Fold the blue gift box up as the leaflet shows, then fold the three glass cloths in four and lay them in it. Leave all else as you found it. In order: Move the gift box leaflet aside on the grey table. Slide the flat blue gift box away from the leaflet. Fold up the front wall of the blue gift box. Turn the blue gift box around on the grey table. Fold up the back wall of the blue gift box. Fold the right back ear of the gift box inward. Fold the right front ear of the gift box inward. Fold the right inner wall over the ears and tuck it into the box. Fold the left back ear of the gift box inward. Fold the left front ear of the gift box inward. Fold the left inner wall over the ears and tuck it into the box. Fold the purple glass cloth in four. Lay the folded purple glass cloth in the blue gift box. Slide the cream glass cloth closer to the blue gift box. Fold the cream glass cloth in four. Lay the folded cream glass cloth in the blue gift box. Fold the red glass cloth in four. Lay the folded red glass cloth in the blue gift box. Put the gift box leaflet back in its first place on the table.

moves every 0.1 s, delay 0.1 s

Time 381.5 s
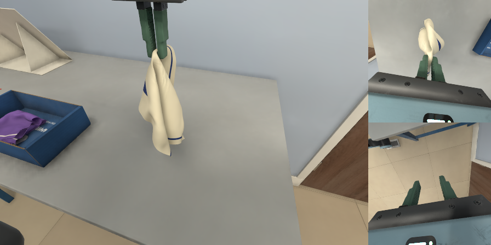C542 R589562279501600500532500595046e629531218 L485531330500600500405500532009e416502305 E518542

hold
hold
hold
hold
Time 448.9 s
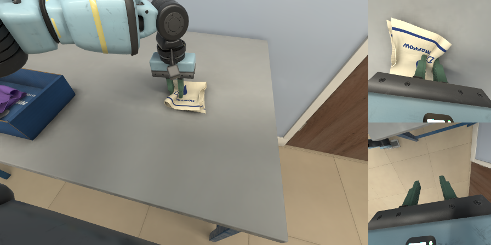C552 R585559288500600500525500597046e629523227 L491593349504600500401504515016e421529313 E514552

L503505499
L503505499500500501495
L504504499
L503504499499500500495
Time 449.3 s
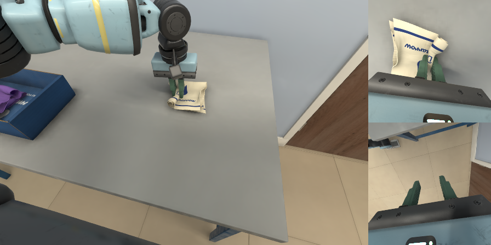C552 R585558288500600500525500597046e629523227 L492593349504600500401504515010e422530313 E514552

L502505499499500500495
L501505499500500500495
hold
L501504499
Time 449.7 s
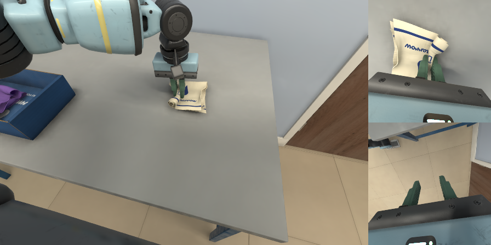C552 R585558288500600500525500597046e629523227 L493593349504600500401504515009e423530314 E514552

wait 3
L500505499
hold
hold
L500499500
L501496499
L502491499499500501500
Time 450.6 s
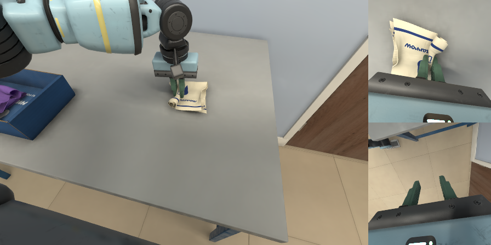C552 R585559288500600500525500597046e629523227 L493592348504600500401504515008e422529313 E514552

L502486499
L502483499500501501500
L503483499
L503483499500501501500
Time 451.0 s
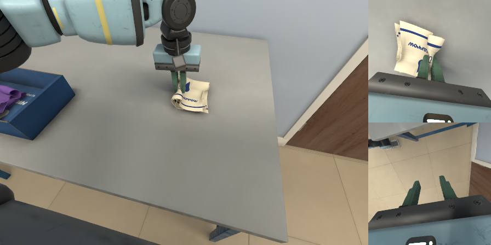C552 R585558288500600500525500597046e629523227 L494586348502600499401502516008e424527313 E514552

L504484499500501502500
L503484499
L503484499500501501500
L501484499e503490498
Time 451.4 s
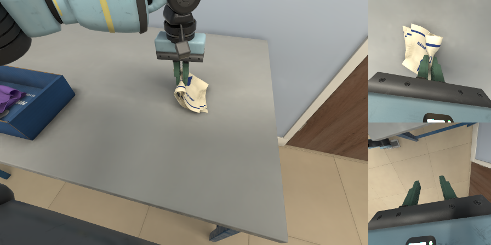C552 R585559288500600500525500597046e629523227 L495579347500600499401500517008e426524313 E514552

L500484499500501501500e502488497
L499483499
L499484499500502500500
L499483499
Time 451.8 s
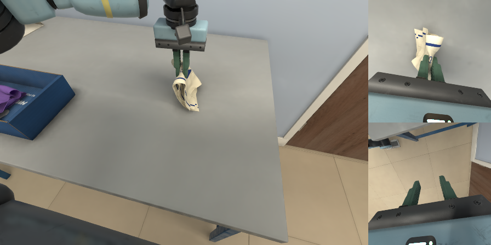C552 R585558287500600500525500597046e629523227 L495572347499600499402500518008e427519312 E514552

L499484498500501500500
L500487499500501500500
L500491499
L499496500
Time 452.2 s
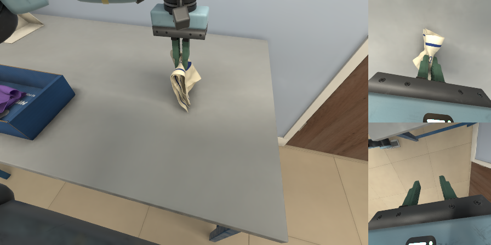C552 R585558288500600500525500597046e629523227 L495565347500600499402500520008e427517311 E514552

hold
hold
hold
hold
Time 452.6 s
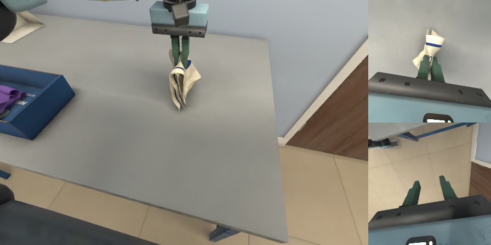C552 R585558287500600500525500597046e629523227 L495565347500600499402500520008e427516311 E514552

hold
hold
hold
hold
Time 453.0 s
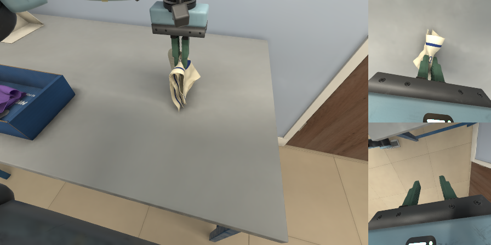C552 R585558287500600500525500597046e629523227 L495565347500600499402500520008e427516311 E514552

hold
hold
hold
hold
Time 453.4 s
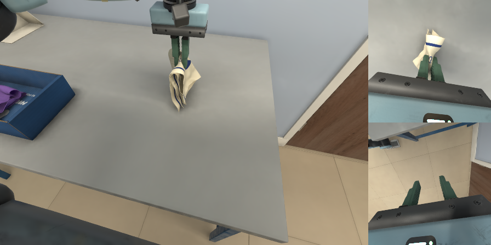C552 R585558287500600500525500597046e629523227 L495565347500600499402500520008e427516311 E514552

hold
E502500
E519496
E548491
E576485
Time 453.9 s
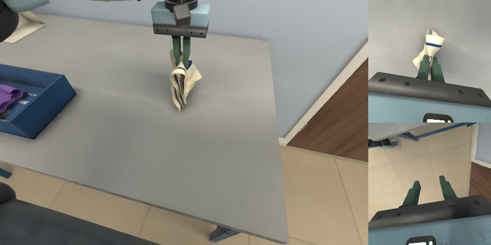C552 R586559286500600500527500596046e629523224 L497565347500600499402500522008e428516312 E515552

E590483
E581484
E554490
hold
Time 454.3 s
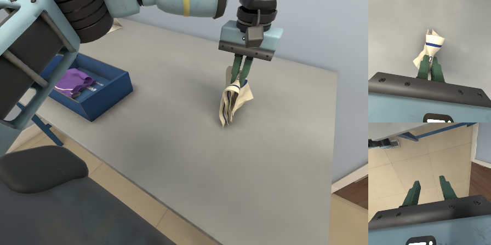C548 R599560252500600500558500582046e619524180 L535566339499600499415500553008e459518329 E535548

hold
hold
hold
hold
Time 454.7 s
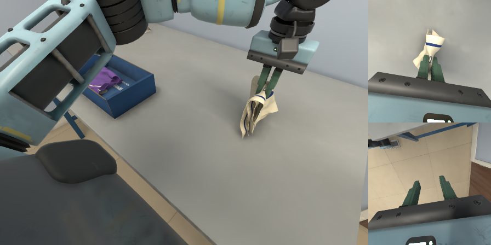C547 R601560242500600500565500576046e614524168 L545567334499600500421500561008e469518332 E540547

hold
L494496501500501500500
L487491503
L480485504500501500500
L476482505500502500500
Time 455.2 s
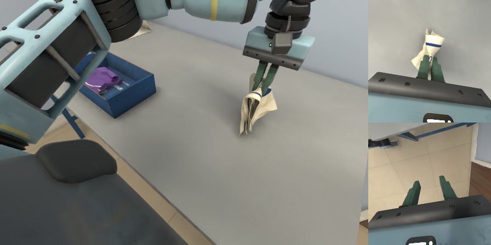C547 R601560242500600500565500576046e614524168 L541564335499600500421500562008e466517333 E540547

L474481505500502500500e475490504
L474482505500502500500e475490503
L473483506500502500500e476492503
L472485507501502501500
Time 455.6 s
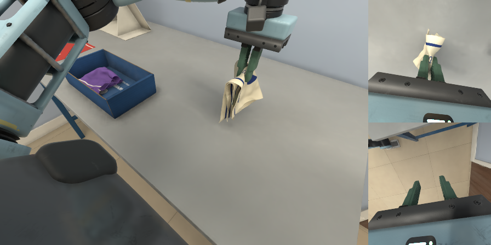C547 R601560242500600500565500576046e614524168 L530556338500600500423500564008e455513335 E540547

L471488507502501501500
L470491507503500501500
L469492507503500502500
L469494508503500502500
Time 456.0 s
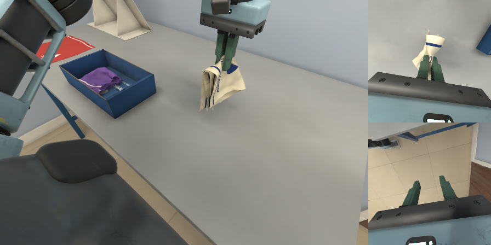C547 R601560242500600500565500576046e614525168 L517551341499600503424497565008e444512336 E540547

L469494508504500502500
L469494508504500502500e473498498
L469493508503500502500e473498497
L469493508503499502500e474500497
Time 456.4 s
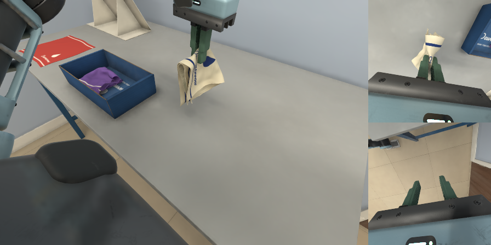C547 R601560242500600500565500576046e614524168 L503548344496600508424491565008e432512336 E540547

L469494507504499502500
L468494507504500502500
L469493508503500501500
L469494509503500502500
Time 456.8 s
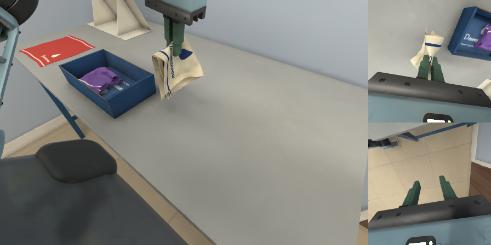C547 R601560242500600500565500576046e614524168 L490545348494599514424486564008e421513335 E540547

L469495509503500502500
L470496510502500501500
L471498513e477505493
L471501514e478509494
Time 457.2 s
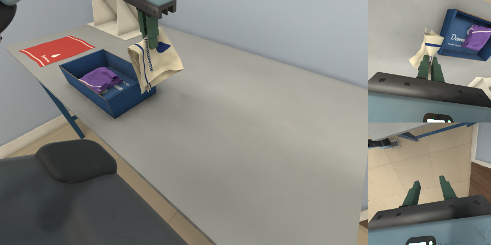C547 R601560242500600500565500576046e614524168 L476543352492598517424483563008e410516333 E540547

L471501515e480515496
L471501515e482515496
L472500515e482511494
L472500514e482507492
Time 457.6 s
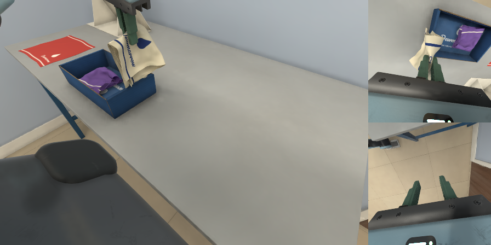C547 R601560242500600500565500576046e614524168 L464544359492598517425483563008e401521331 E540547

L472501514e482505491
L472502515e483505491
L473505514499500500500
L476511513497500500500
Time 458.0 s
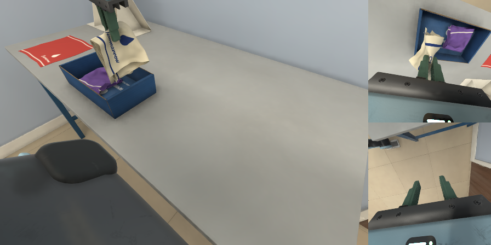C547 R601560242500600500565500576046e614524168 L451545365492598516425483563008e393524328 E540547

L483519510494500499500
L490526507491500498500e494515499
L497530503491500497500e496515500
L501531499493500496500
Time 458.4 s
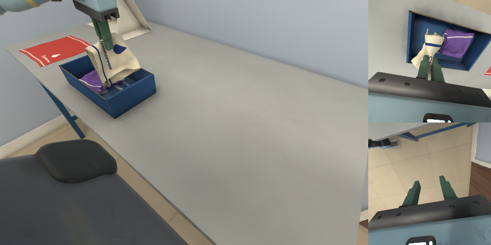C547 R601560242500600500565500576046e614524168 L445554369494600506424492565008e389529326 E540547

L503524497496500496500
L503516497497500497500
L502508498
hold
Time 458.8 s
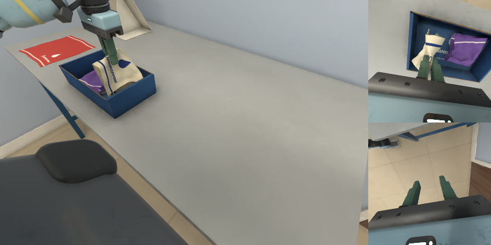C547 R601560242500600500565500576046e614524168 L446563368499600499424500565008e387533325 E540547

hold
hold
hold
hold
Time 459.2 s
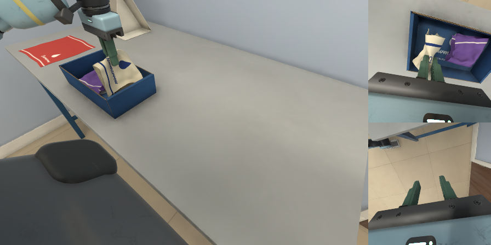C547 R601560242500600500565500576046e614524168 L446564368499600499424500565008e387534325 E540547

hold
hold
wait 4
L502502499
L504505497
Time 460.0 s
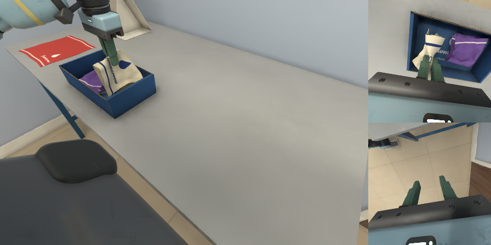C547 R601560242500600500565500576046e614524168 L446564368499600499424500565008e387534325 E540547

L506509495500500499500
L505511495499500499500
L501512499498500498500
L496512504497500497500
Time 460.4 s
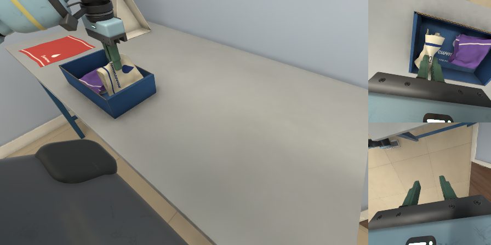C547 R601560242500600500565500576046e614524168 L448567366500600499424501565008e387534325 E540547

L493511506497500496500
L492511506497500496500
L492511506497500496500
L492511506497500496500
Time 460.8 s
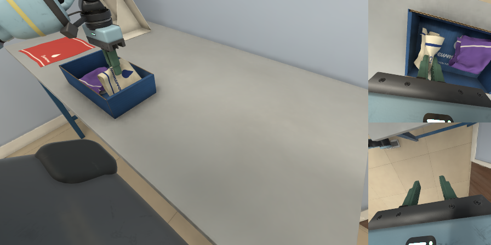C547 R601560242500600500565500576046e614524168 L445572368505600494424508565008e385536324 E540547

L493511507497500495500
L493510507496500495500
L493510506496500495500
L492510506496500496500
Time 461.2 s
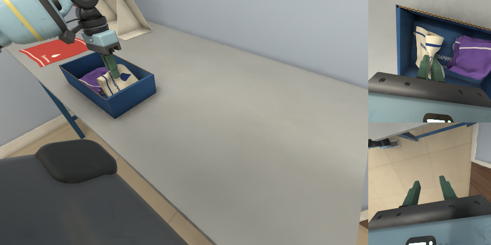C547 R601560242500600500565500576046e614524168 L442577371512599489425516564008e383538323 E540547

L492510507496500496500
L492509507496500495500
L492509506496500495500
L492509507496500495500
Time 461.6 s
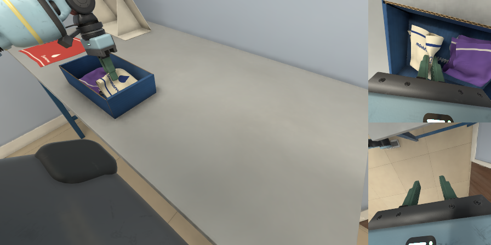C547 R601560242500600500565500576046e614524168 L439581374519597483427526563008e383539322 E540547

L493510507496500495500
L493510507496500495500
L492509507496500495500
L492509506497500495500
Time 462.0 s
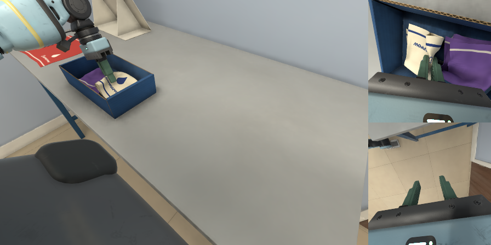C547 R601560242500600500565500576046e614524168 L435586377526594476429535561008e383540323 E540547

L494507505498500496500
L496504503498499498500
L498502502
hold
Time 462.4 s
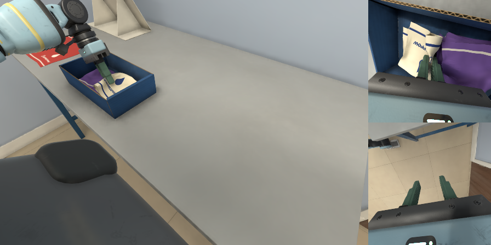C547 R601560242500600500565500576046e614524168 L432589379531591473431542559008e384540324 E540547

hold
hold
L500499500500501500512
L500498500500501500524
L500497500
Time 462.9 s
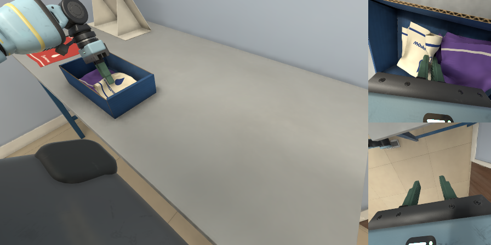C547 R601560242500600500565500576046e614524168 L432589380531591472431542559014e384540324 E540547

L499496501500500500513
L498495502
L497494502500500500504
L497493503
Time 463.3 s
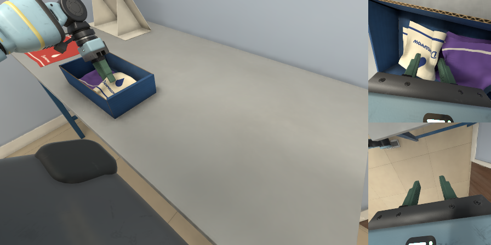C547 R601560242500600500565500576046e614524168 L432587380531591472431542559042e385540324 E540547

L496492503
L497495502
hold
hold
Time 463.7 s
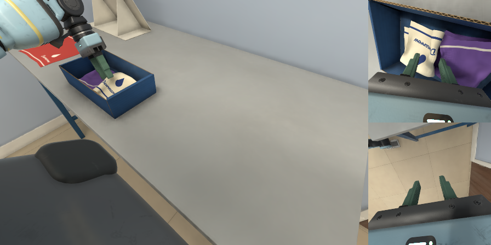C547 R601560242500600500565500576046e614524168 L430584381531591472431542559046e385539324 E540547

L499496502
L497490503501500502500
L495485504503500504500
L494482505504500504500
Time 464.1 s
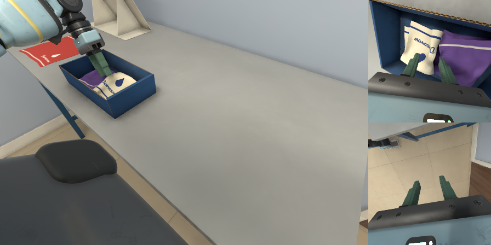C547 R601560242500600500565500576046e614524168 L429581382529592473430540560046e386539325 E540547

L495481504505500506500
L497481502506500507500
L500483501507500508500
L501484499507500509500
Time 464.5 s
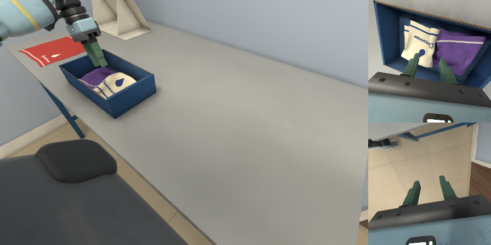C547 R601560242500600500565500576046e614524168 L428573384521596481427528563046e386537325 E540547

L501485499507500509500
L501485499507500508500
L501485499507500508500
L501485499506500508500
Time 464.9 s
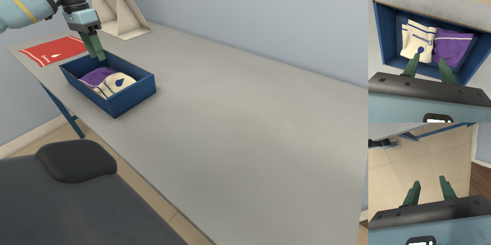C547 R601560242500600500565500576046e614524168 L428566383508599492425511565046e386536325 E540547

L502488499505500506500
L501492499504500504500
L500496500502500502500
hold
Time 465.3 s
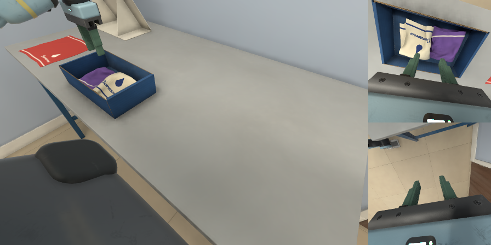C547 R601560242500600500565500576046e614524168 L429561383500600500424500565046e386535325 E540547

hold
hold
hold
L501500499e500498499
Le500496499 B500502500
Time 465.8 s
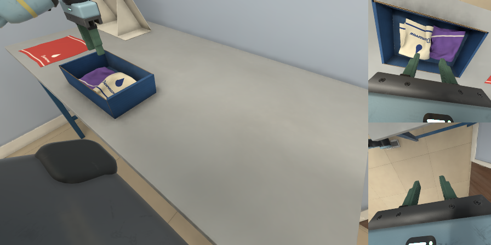C547 R601560242500600500565500576046e614524168 L429561383500600500424500565046e387535325 E540547

L502500498
L502501498 B500503500
L503501497 B500504500
L503500497 B500505500
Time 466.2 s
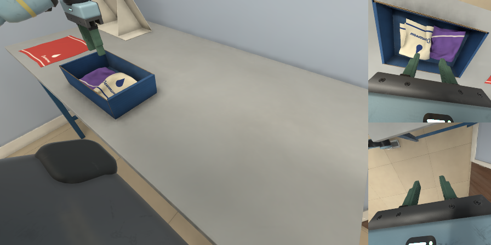C547 R601560242500600500565500576046e614524168 L430561382500600500424500565046e386534324 E540547

L503500497 B500505500
L504500496 B500506500
L505500495 B500507500
L505500495 B500508500
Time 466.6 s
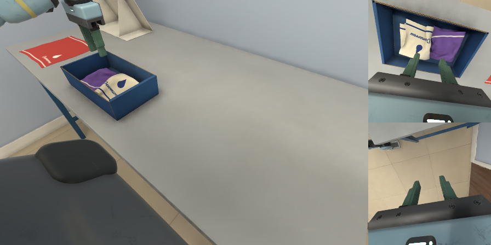C547 R601560242500600500565500576046e614524168 L431561380500600500424500565046e386534324 E540547

L506500495 B501508500
L507500494 B501509500
L508500494 B500509500
L507500494 B500510500
